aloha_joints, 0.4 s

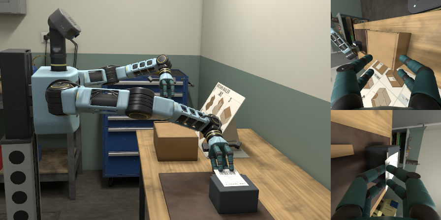R joints 94 27 -124 52 57 -100 121, 592 -468 89, -7 -90 -43, -4 -43 90, 0, tips 19 -4 130, 19 8 130, -19 8 130, -19 -4 130. L joints 85 45 -68 75 123 -86 -61, 542 141 208, -6 -71 -70, 4 70 -72, 55, tips 19 36 131, 19 -36 131, -19 -36 131, -19 36 131. Torso joints 599. Base. Camera 145 -1464 538, 23 95 -23, 97 -23 3
[1.485, 0.790, -1.190, 1.317, 2.145, -1.499, -1.058, 0.49, 0.019, 0.036, 0.131, 0.019, -0.036, 0.131, -0.019, -0.036, 0.131, -0.019, 0.036, 0.131, 1.646, 0.470, -2.167, 0.909, 0.999, -1.738, 2.113, 0.00, 0.019, -0.004, 0.130, 0.019, 0.008, 0.130, -0.019, 0.008, 0.130, -0.019, -0.004, 0.130, 0.599, 0.000, 0.000, 0.000]

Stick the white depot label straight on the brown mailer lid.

[1.486, 0.790, -1.189, 1.318, 2.145, -1.500, -1.056, 0.50, 0.019, 0.036, 0.132, 0.019, -0.036, 0.131, -0.019, -0.036, 0.131, -0.019, 0.036, 0.131, 1.780, 0.524, -2.161, 0.987, 0.998, -1.799, 2.032, 0.00, 0.019, 0.002, 0.127, 0.019, -0.003, 0.125, -0.019, -0.003, 0.125, -0.019, 0.006, 0.125, 0.598, 0.000, 0.000, 0.000]
